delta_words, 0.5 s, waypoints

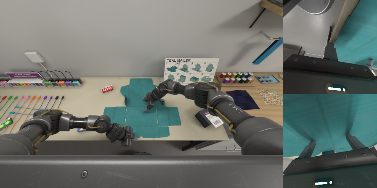R 21 767 425, -50 86 0, 1 0 -100, 100. L -39 768 163, 50 87 0, 0 0 100, 0. Base. Head 0 55. Camera 785, 0 82 57, 100 0 0

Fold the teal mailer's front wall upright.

R down 8 tipaway 0 open 1 L up 12 away 12 tipaway 0 B500500500 E502498
